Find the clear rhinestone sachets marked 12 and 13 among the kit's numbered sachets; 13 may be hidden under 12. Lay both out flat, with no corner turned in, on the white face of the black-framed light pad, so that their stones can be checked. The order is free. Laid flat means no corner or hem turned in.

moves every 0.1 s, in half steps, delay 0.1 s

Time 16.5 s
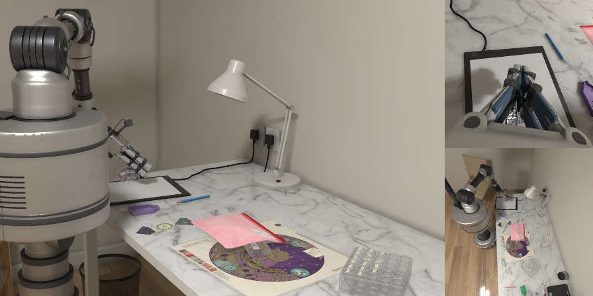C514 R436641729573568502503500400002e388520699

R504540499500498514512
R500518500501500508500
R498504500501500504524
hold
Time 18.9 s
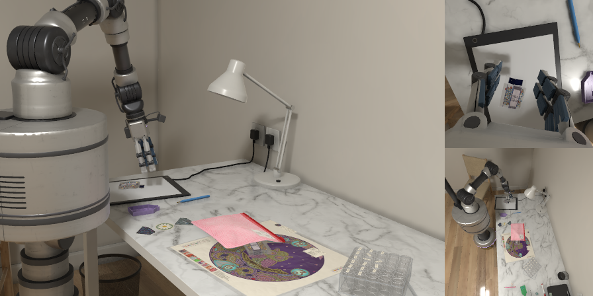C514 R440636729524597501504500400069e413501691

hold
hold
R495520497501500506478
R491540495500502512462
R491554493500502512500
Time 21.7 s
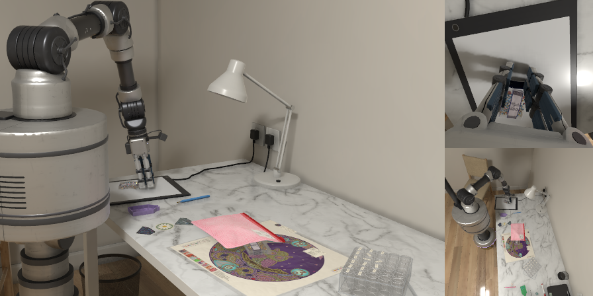C514 R438651728517599500502500400028e416514694

R500504500500500500490
hold
R500504500500500500497
hold
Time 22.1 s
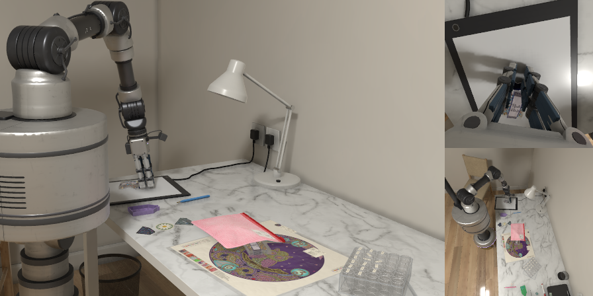C514 R438651728517599500503500400017e416514694

hold
R500504498500500500493
hold
R502504498
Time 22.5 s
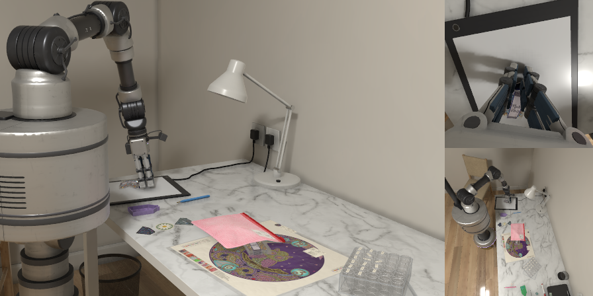C514 R438651728516599501503500400011e416514694

R502504500500500500497
hold
hold
hold
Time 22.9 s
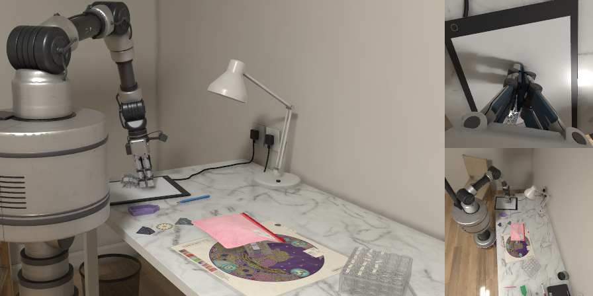C514 R438651728516599500502500400002e416514694

hold
hold
hold
hold
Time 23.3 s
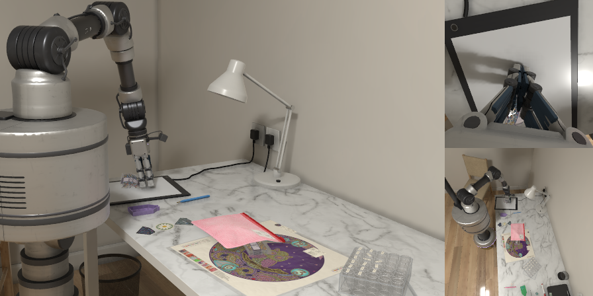C514 R438651728516599501502500400002e416514694

R500500500
R500488500500500498500
R498470500499500494500
R494446501500502486500
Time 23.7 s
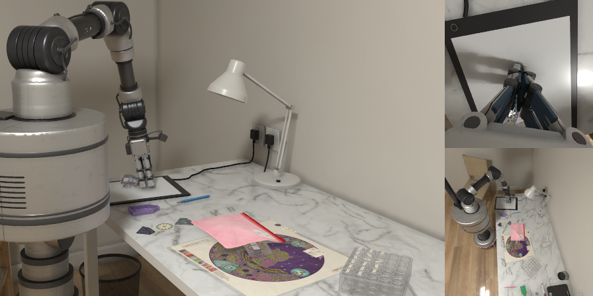C514 R438651728517599500502500400002e416514694

R488424500501502478500
R484408500502500469500
R480398501501500465500
R478394499500500462500
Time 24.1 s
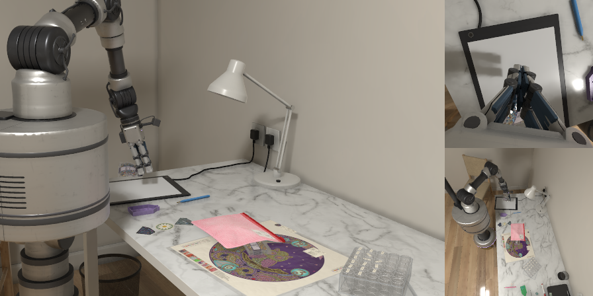C514 R436637728530595501502500400002e408502692

R475390498500500462500
R473390496500500460500
R471392494500500460500
R469394493500500460500
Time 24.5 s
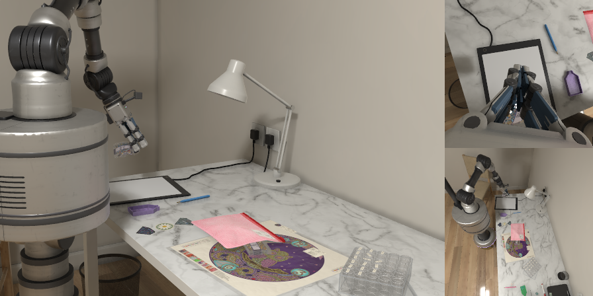C514 R431615728553585502503501400002e394488688

R469394493500500462500
R466394491500500462500
R466394491500500462500
R464396491500498460500
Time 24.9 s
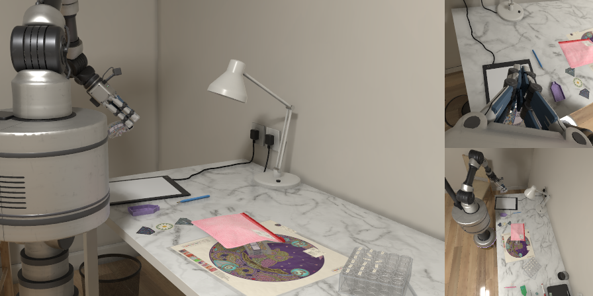C514 R425594726573568504504501400002e382480683

R464406491500498460500
R465420493500498460500
R465432493502498459500
R467444495502498461500
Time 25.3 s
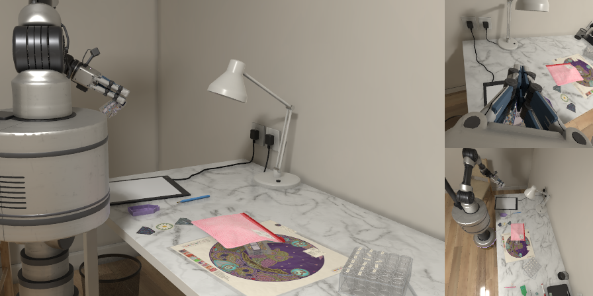C514 R418575725589546506506501400002e371476678

R467450495502498461500
R467454497502498461500
R467458497502498459500
R469466497502496459500
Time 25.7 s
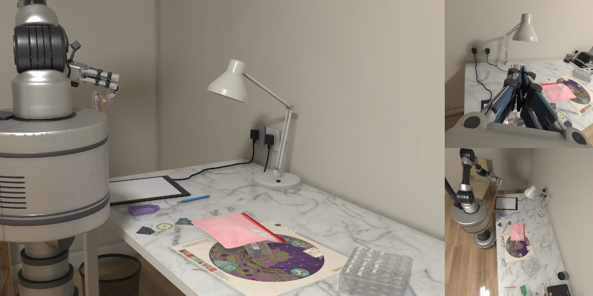C514 R411564724597521509509501400002e363480679

R473472496502496461500
R477480497502496461500
R481488497504496461500
R483494496504496461500
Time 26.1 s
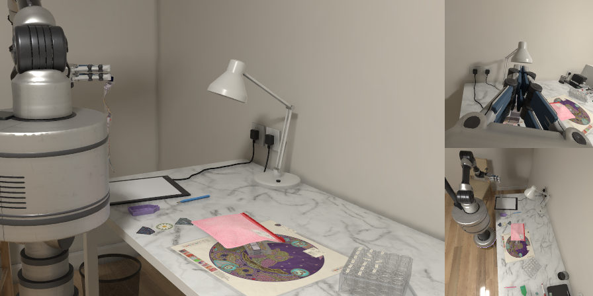C514 R405558724599495512512501401002e357488682

R485496496505496465500
R490498498502496473500
R494498499
R498500498499500496500
